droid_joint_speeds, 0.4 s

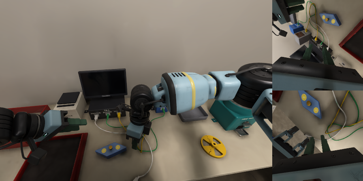R joints 112 22 -103 109 -77 73 19, 367 -31 120, -19 10 -98, 88 -42 -22, 22. L joints 127 70 -115 139 -112 39 -90, 413 174 205, 47 -53 -70, -2 79 -61, 34. Torso joints 475. Base. Camera 151 -9 558, 78 -8 -62, -10 -99 0

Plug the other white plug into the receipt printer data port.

[-0.01, -0.18, -0.05, 0.28, -0.26, 0.06, -0.47, 0.80, 0.00, 0.07, 0.01, 0.05, 0.01, -0.04, 0.01, 0.69, 0.000, 0.000, 0.000, 0.000]
